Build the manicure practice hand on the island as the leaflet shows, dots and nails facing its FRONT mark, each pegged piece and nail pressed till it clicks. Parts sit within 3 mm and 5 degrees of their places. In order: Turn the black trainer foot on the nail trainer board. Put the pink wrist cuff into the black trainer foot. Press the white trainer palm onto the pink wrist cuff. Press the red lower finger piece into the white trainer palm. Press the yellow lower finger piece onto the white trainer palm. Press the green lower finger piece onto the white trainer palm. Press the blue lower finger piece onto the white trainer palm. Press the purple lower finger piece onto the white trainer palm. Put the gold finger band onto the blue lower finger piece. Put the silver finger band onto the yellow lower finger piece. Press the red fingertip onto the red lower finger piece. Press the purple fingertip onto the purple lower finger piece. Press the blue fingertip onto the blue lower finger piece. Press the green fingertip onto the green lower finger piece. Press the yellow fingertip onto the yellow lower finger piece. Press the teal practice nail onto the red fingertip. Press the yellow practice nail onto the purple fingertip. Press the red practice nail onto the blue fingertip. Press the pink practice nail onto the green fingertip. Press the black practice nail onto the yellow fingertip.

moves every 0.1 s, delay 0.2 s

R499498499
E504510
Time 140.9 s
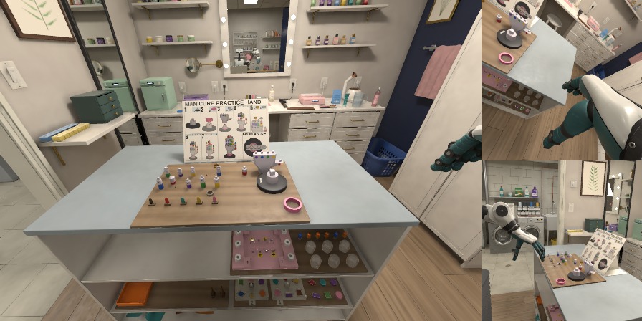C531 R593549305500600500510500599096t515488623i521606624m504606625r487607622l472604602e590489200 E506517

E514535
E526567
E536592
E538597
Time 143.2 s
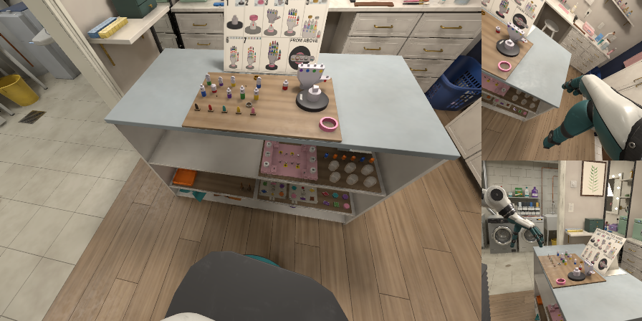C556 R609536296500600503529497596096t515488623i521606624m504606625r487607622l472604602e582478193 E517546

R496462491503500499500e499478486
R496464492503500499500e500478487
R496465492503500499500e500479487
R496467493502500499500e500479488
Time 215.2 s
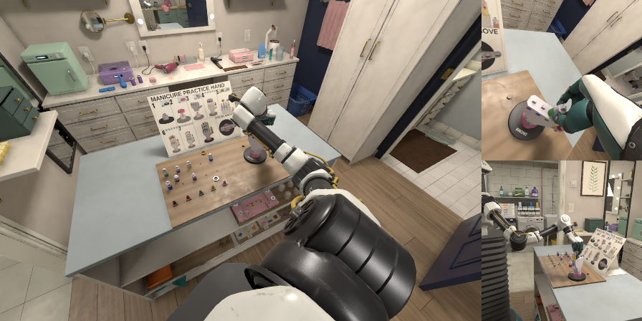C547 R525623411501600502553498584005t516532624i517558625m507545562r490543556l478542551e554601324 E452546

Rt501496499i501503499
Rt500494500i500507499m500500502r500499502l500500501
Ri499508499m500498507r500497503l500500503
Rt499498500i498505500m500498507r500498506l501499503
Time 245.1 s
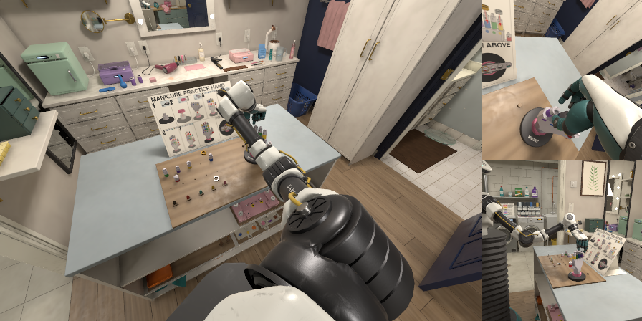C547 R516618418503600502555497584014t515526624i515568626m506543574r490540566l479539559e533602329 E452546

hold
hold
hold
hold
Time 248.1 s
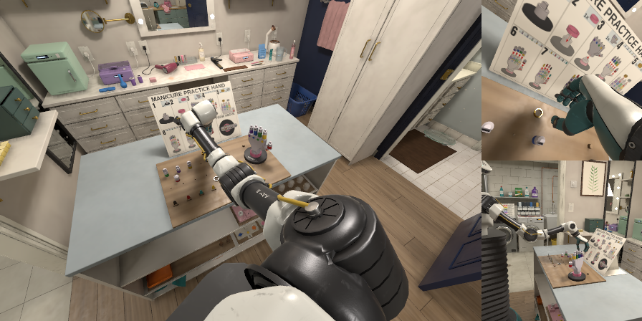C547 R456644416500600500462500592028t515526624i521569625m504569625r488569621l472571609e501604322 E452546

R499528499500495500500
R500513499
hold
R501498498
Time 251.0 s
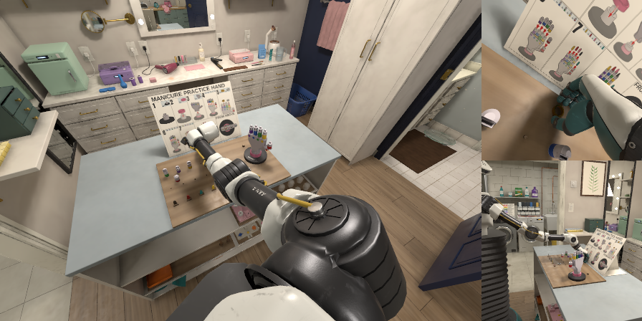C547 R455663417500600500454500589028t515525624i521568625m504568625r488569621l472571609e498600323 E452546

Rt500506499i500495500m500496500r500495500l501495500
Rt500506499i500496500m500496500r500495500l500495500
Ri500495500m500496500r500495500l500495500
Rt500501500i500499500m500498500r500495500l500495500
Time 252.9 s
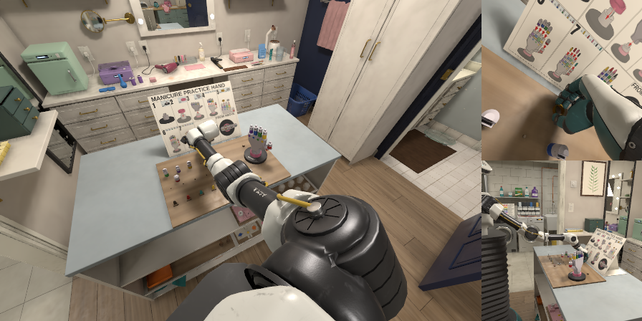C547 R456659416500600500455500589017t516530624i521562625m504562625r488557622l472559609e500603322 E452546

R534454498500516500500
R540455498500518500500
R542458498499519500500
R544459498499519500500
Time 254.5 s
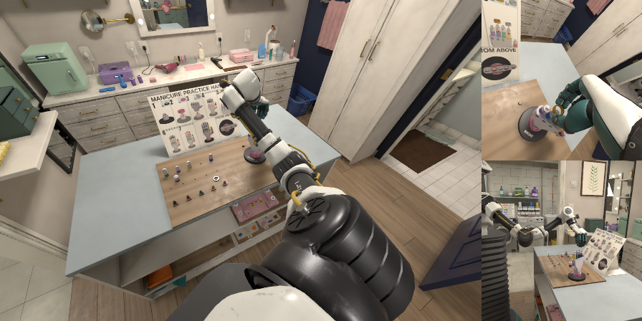C547 R519612415499600501551500586017t515530624i521562625m504562625r488557622l472559609e542599330 E452546

hold
hold
hold
hold
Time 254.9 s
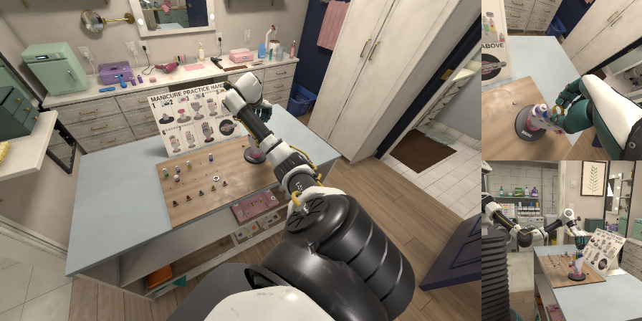C547 R520614415500600500555500583017t515530624i521562625m504562625r488557622l472559609e541600329 E452546

Rt501510497m500496498r501503500l500504501
Rl500505501
Rr501505502l500505501
Rr500505502l500505501
Rr500505502l500505500
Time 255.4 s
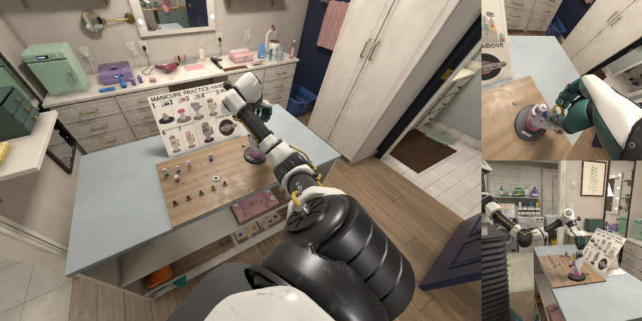C547 R520614415500600500555500583017t516530624i521562625m504562625r489559622l472562610e541600329 E452546

Rr500505501l500505500
Rr500505501l500505500
Rr499505501l500505500
Rt500509498r499505501l500505500
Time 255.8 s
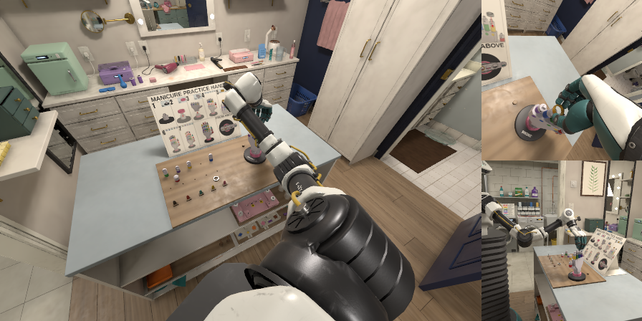C547 R520614415500600500555500583017t516530624i521562625m504562625r489566624l472569610e541600329 E452546

Rr499506501l501505500
Rr500506501l501505500
hold
hold
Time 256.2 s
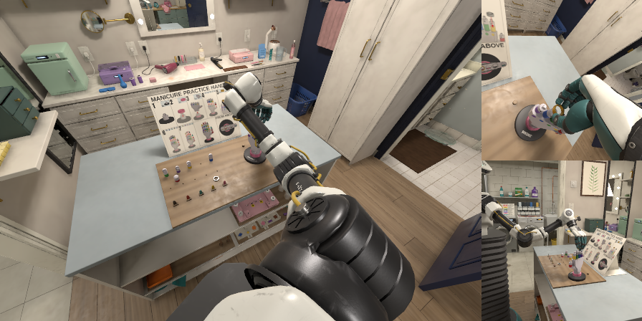C547 R520614415500600500555500583017t516529624i521562625m504562625r488573625l473575611e541600329 E452546

R500502498502500499500
R500505498503500498500
R500507498
R500506498
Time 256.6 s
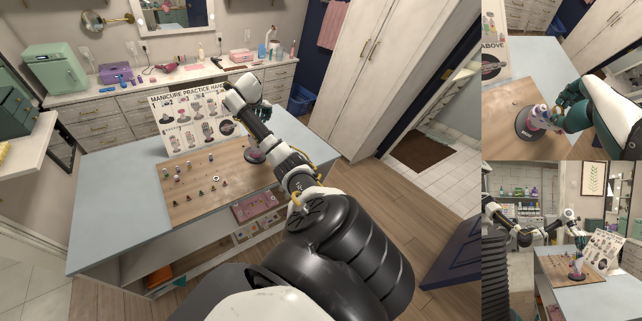C547 R520615415500600500555500583017t516529624i521562625m504562625r488576626l473578610e541600329 E452546

hold
hold
hold
hold
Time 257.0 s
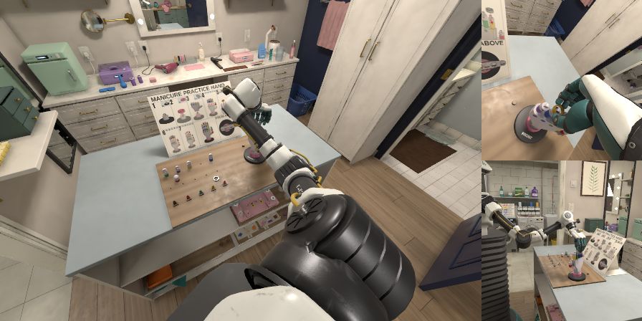C547 R520618415502600502555497583017t516529624i521562625m504562625r488576626l473578610e542602328 E452546

hold
R500498499
hold
R500499499
hold
R500500499
R500501499
R500501498
R500501498
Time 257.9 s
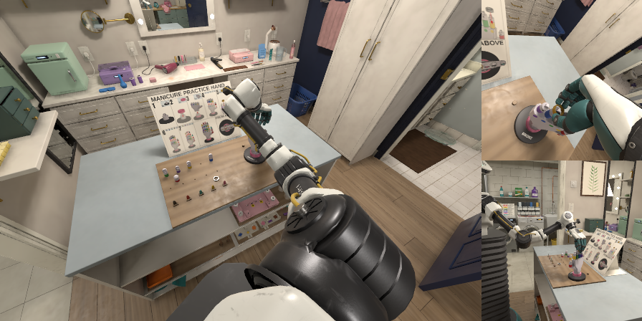C547 R520618415502600502555497583017t516530624i521562625m504562625r488576626l473578610e542602328 E452546

hold
R500501499
hold
hold
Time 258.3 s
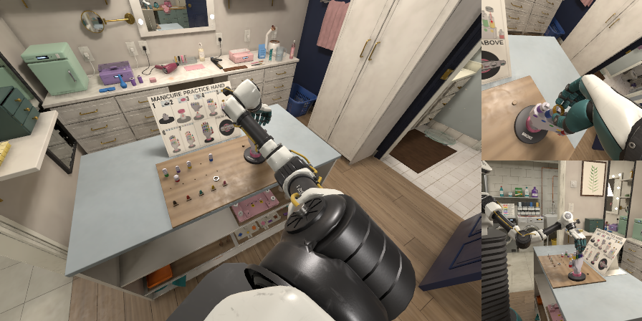C547 R520619415501600502555497583017t516530624i521562625m504562625r488576626l473578610e542602328 E452546

hold
R499500498
hold
hold
R499500498
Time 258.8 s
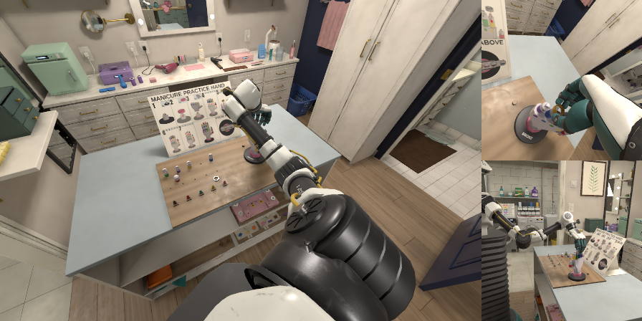C547 R520619415501600502555497583017t516530624i521562625m504562625r488576626l473578610e542602328 E452546

hold
hold
hold
R500504499
R500510499
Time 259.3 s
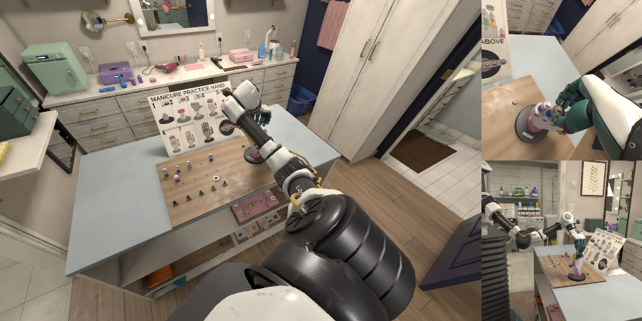C547 R520619415502600502555497583017t516530624i521562625m504562625r488576626l473578610e542603327 E452546

R501517499
R501519499
R500516499
R500512499
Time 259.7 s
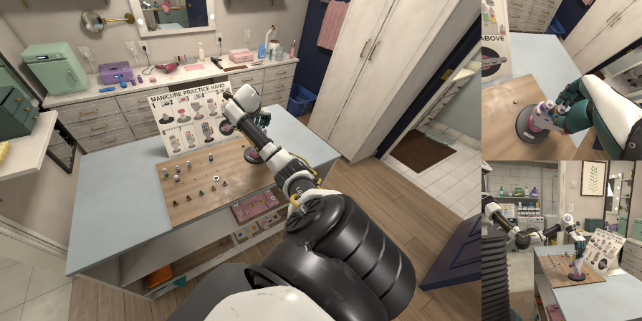C547 R520623415502600502555497583017t516530624i521562625m504562625r488576626l473578610e542604326 E452546

hold
hold
hold
Rt500505499i500497499m500498499r500503500l500502500
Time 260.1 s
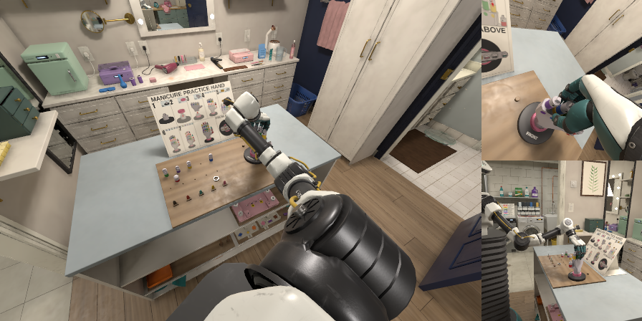C547 R520629415502600502555498583017t516529624i521561625m504561625r488576626l473578610e542606325 E452546

Rt500500499i500499500m500499500r500501500l500501500
Rt500498500i500502500m500502500r500502500l500502500
R500499498t500496500i500505500m500505500r500503499l500502501
Rl500501500
Ri500504500m500504500r500503499l500498500
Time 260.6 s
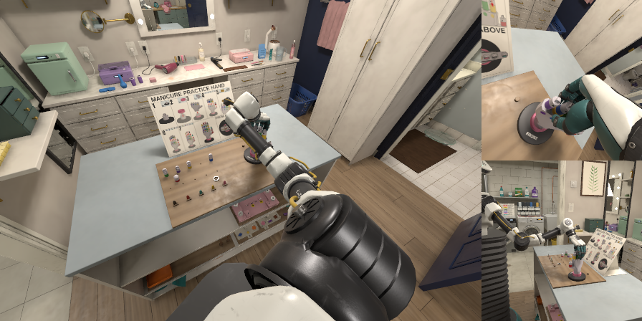C547 R520629415502600502555497583022t516527624i521564625m504563625r488578626l473581611e542606324 E452546

Rt499500500i500503500m500503500r500497498l500497499
Rr500493498l500496499
R500494499r500492498l499497499
R500487499r500494499l499496499
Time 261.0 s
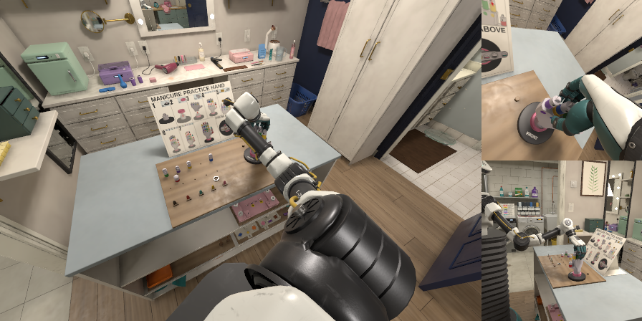C547 R520629415501600502555497583028t515525624i522568625m504568625r488577623l473577610e542606324 E452546

R500477499l500495499
R500467499r500498499
R500464498l500498500
R500469498
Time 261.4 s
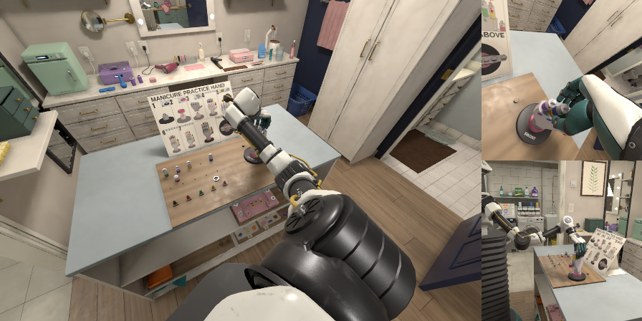C547 R520622415502600502555497583028t515525624i522569625m504568625r488571622l473571609e542603326 E452546

R500480498
R500489499
hold
hold
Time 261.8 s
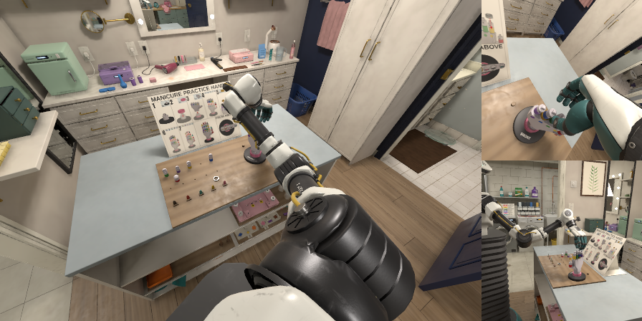C547 R520614415501600502555497583028t515525624i522569625m504568625r488570622l472571609e542600329 E452546

hold
R497494496
R492491492r499499500
R482494483
R473503474
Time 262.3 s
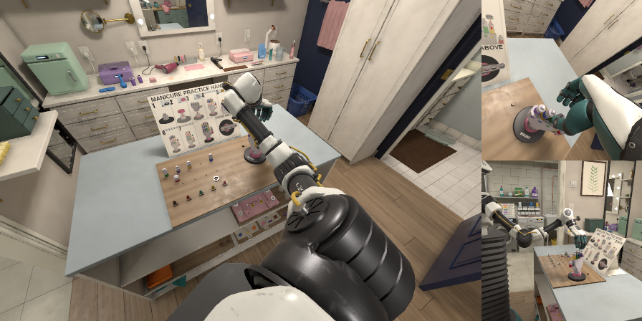C547 R519613414502600502555497583028t515525624i522569625m504568625r488570622l472571609e541600329 E452546

R466513467
R463520465499499501500
R463524465
R464527466
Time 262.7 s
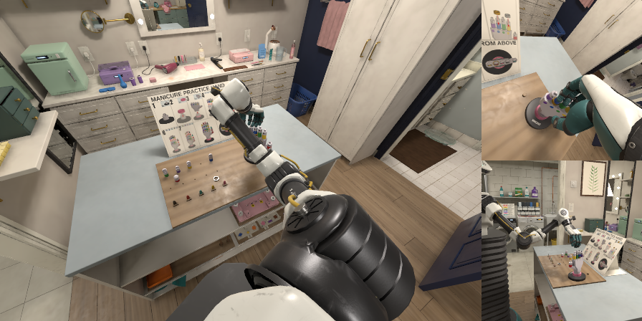C547 R509615405501600502555497583028t515525624i522569625m504568625r487569622l472571609e535606326 E452546

R465529467
R466531468
R467532469
R468535469499500500500
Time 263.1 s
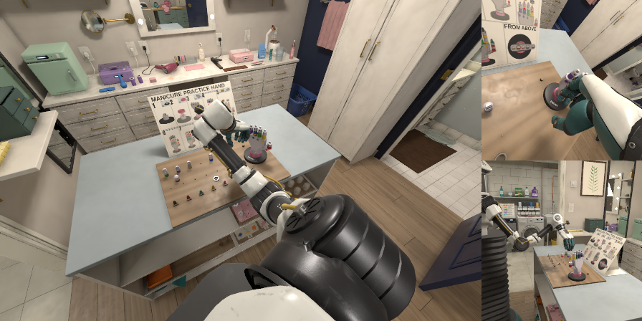C547 R495627392501600502554498584028t515525624i522569625m504568625r487569622l472571609e524617315 E452546

R469537470
R471538472
R475539476500499501500
R480536481
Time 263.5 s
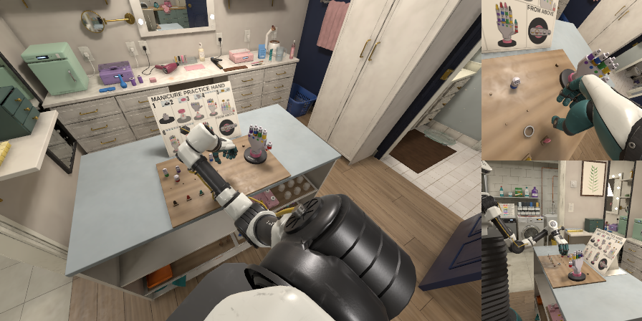C547 R481643379501600501555499584028t515525624i522569625m504568625r487569622l472571609e511626298 E452546

R488529488
R495521494
R499511498
hold
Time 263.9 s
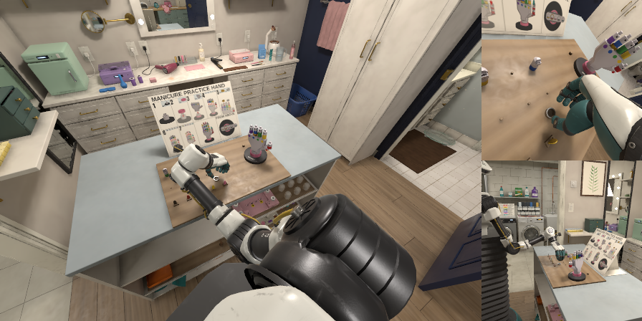C547 R475656375500600501554499584028t515525624i522569625m504568625r487569621l472571609e509628291 E452546

hold
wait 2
R501504499499500500500
R501511500
R501515500
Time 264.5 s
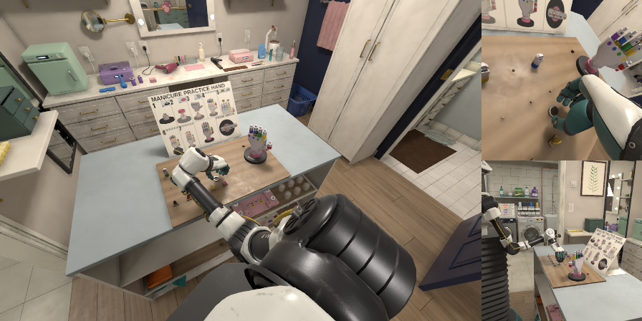C547 R475657374500600501554500584028t515525624i522569625m504568625r487569622l472571609e509628291 E452546

R501514500
R500509499
R500503499
Rt501500500
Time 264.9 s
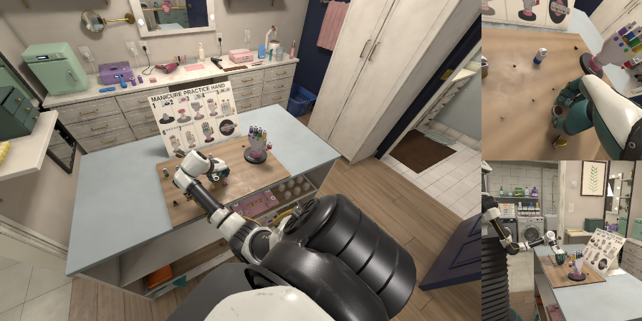C547 R476663375500600500554500584028t515525624i522569625m504568625r487569622l472571609e510629290 E452546

Ri499500500
Rt501499500
hold
Ri500501501
hold
Rt502500501
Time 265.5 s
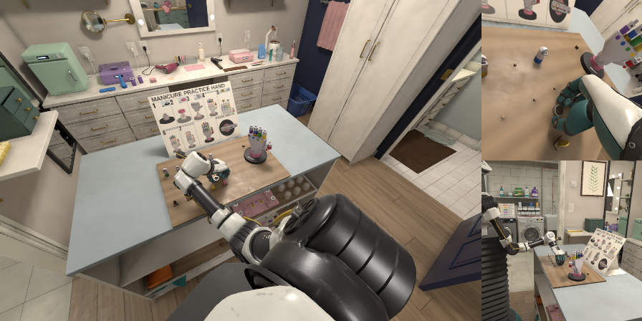C547 R475663375500600500554500584028t515525624i521568625m504568625r487569622l472571609e510629290 E452546

Rt500504500i500495500m500496500r500495500l500495500
Rt500505500
Rt500506500i500494500m500496501r500495500l500495500
Rt500505500i500493500m500496501r500495500l500494500
Rt500504500i500492499m500495500r500495500l500494500
Rt499500500i500491499m500499500r500495500l500494500
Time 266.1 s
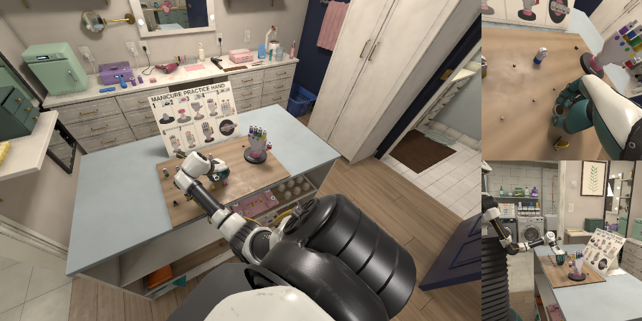C547 R476663375500600501554500584021t515529624i521566626m504565625r487564622l472566609e510629290 E452546

Ri500489498m500500499r500495500l501494500
Rt500503499i500494498m500498499r500495500l501496500
Rt501508498i500493498m500496499
Rt502513497i499493497m500496499
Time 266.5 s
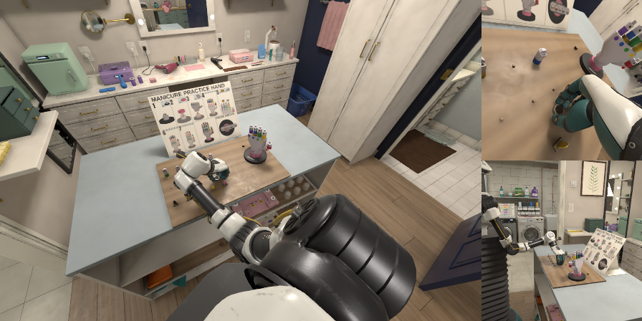C547 R476663376500600501554499584019t515529625i521563627m504563626r487558622l472559609e510629290 E452546

Rt502515496i499490497m500496499
Rt501513496
Rm500495498
hold
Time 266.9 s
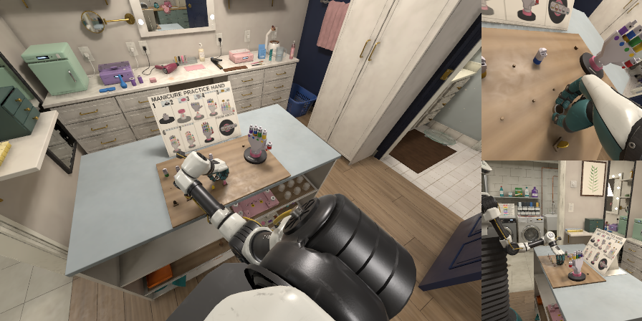C547 R476663375500600501554499584016t516531624i521563626m504563626r487555622l473556609e510629290 E452546

Rt500511497
hold
hold
hold
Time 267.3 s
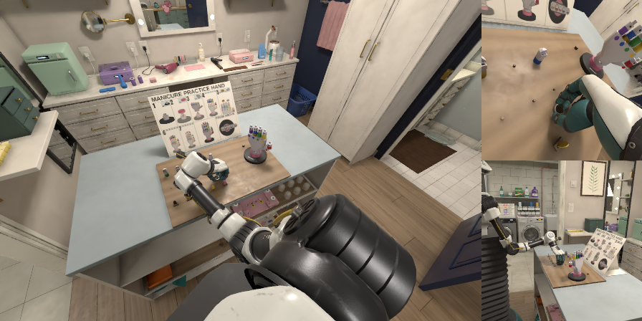C547 R476663375500600501554499584016t516532624i521563626m503563626r487555622l473556609e510629290 E452546

R499499497
R499493497
R500482498
R502469500
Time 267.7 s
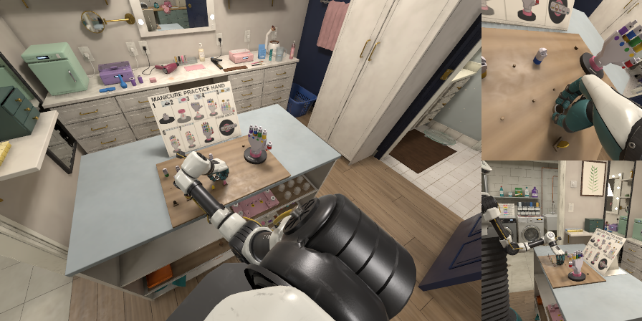C547 R476663375500600501554500584016t516531624i521563626m503562626r487555622l473556609e510629290 E452546

R509461505
R519456511
R528454516500501500500
R533456519
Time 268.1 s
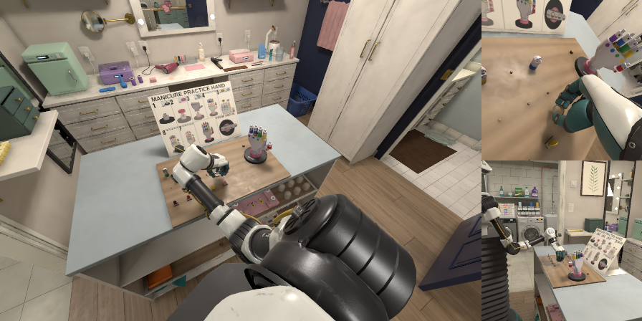C547 R477653376500600500554500584016t515531624i521562626m503562625r487554622l473556609e510628293 E452546

R535457521
R536459521
R537461522
R539463523
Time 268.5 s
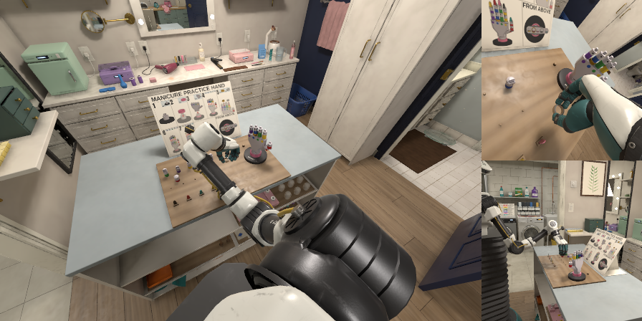C547 R489637383499600500555500584016t515531624i521562626m503562625r487554622l473556609e519624305 E452546

R540465524500501499500
R542467524
R542469525
R544471525
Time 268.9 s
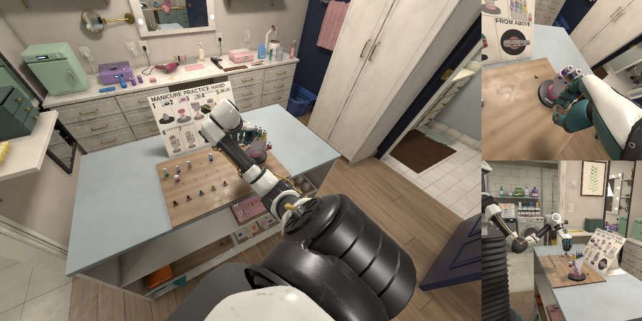C547 R504623392500600500555500584016t515531624i521562626m503562625r487554622l473556609e535614318 E452546

R543477525501501500500
R541486524
R532498519
R518507510
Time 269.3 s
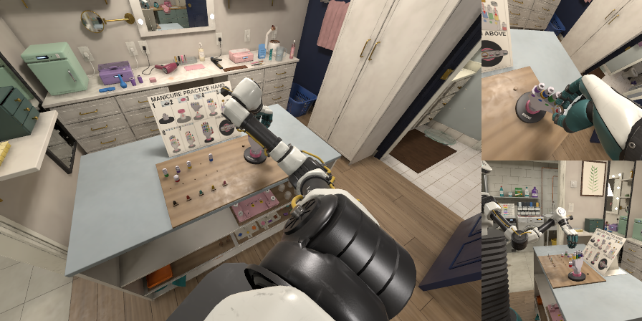C547 R521612403500600500555500583016t515531624i521562626m503562625r487554622l473556609e554599326 E452546

R505510503
R500506499
R499501499
hold
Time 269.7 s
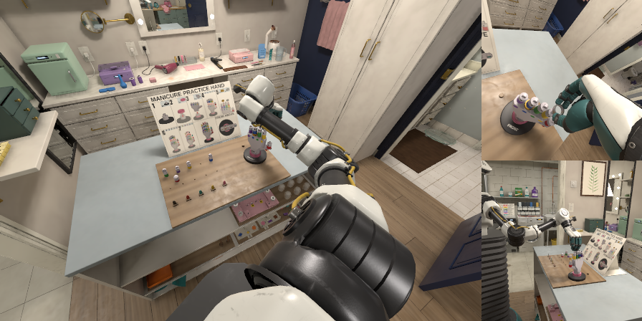C547 R529614408500600500556500583016t515531624i521562626m503562625r487554622l473556609e564591326 E452546

hold
hold
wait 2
R498499499
hold
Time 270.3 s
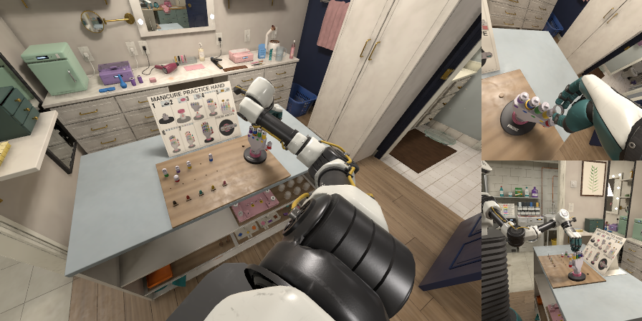C547 R530615408500600500556500583016t515531624i521562626m503562625r487554622l473556609e564591326 E452546

hold
hold
R500501499498500501500t500512497m501494498
R499504499497500501500
R498506499497500501500
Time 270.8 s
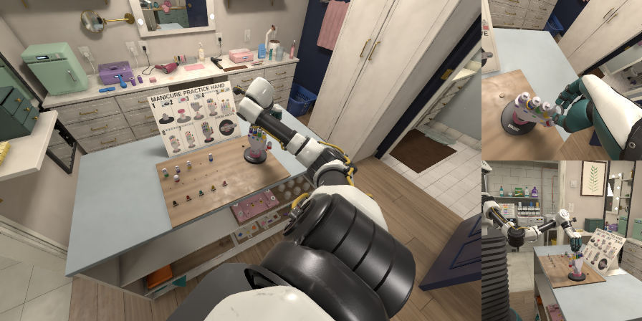C547 R529615408500600500556500583016t515531624i521562626m503562625r487554622l473556609e563592326 E452546

R498506499
Rt501506498i500496499m500499500r500499500l500499500
Rt501502499i500498500
Rt501503499
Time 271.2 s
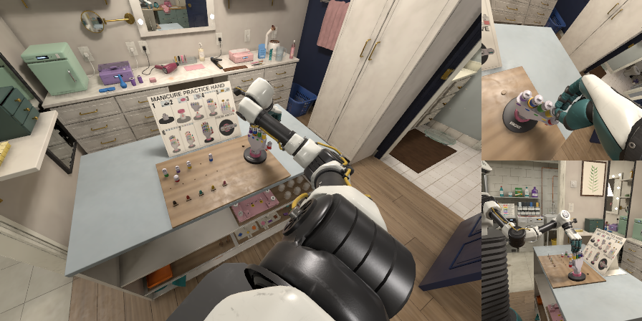C547 R529618408499600497556503583000t515541622i520553624m504558624r487554622l473556609e561594326 E452546

Rt501501500i500499500m500499500
Rt500499501i500501500r500499500l500499500
Rt500500501i501500500
Ri500499500
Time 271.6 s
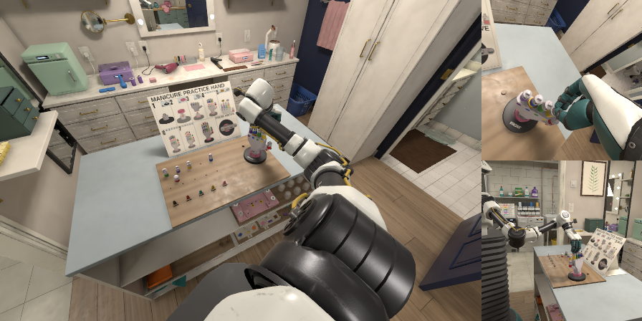C547 R529618408499600497556503583000t515541622i521553624m504559625r487554622l473555609e561594326 E452546

Ri500499500m500498500r500499500l500499500
Rt500501500
Ri500498500m500497500r500499500l500499500
Rt500502499m500497499r500499500l500499500
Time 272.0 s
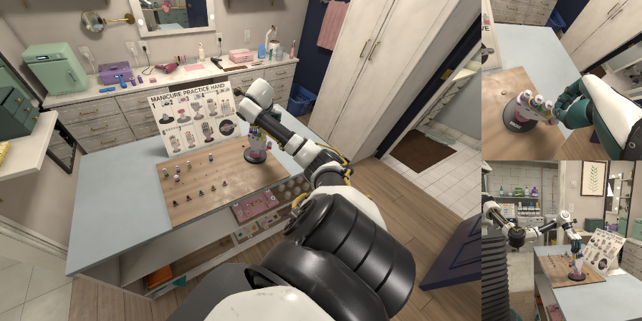C547 R529618408499600497556503583000t515541623i521553624m504559625r487553622l473554609e561594326 E452546

R499498499r500499500l500499500
Rt501503499i500498499m500497499r500499500l500499500
hold
Rt501502500
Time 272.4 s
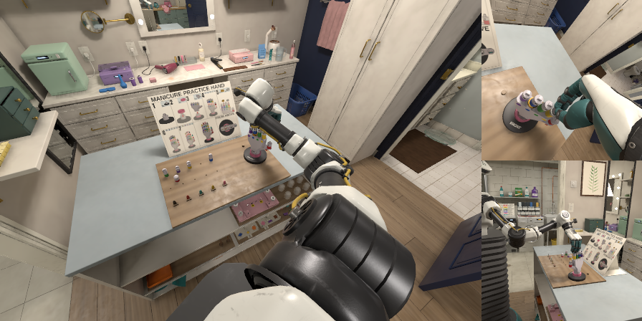C547 R529617408499600497556503583000t515541622i521552625m504558625r487551622l472553609e561593326 E452546

hold
Rt500499500i499500500m500498499
Rt500502500i500498500m500497499
R499498499t500501500i500499500m500499500
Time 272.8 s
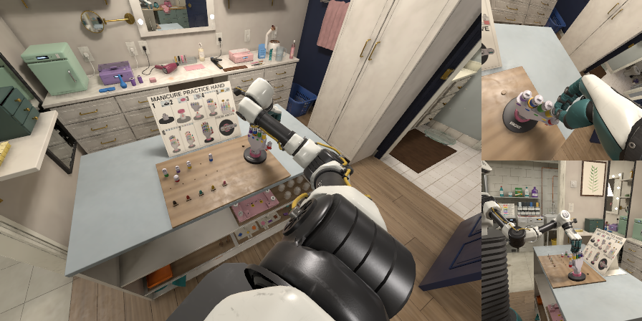C547 R529617408499600497556503583000t515541623i521552625m504558626r487551622l472552609e561593326 E452546

R500496499t500501500i501500500m501500500
R500494499t500498500i500502500m500502500r500502500l500502500
R500492499t500495500i500504500m500505500r500505500l500505500
R499493499t500486501i500514500m500512500r500519500l501515500
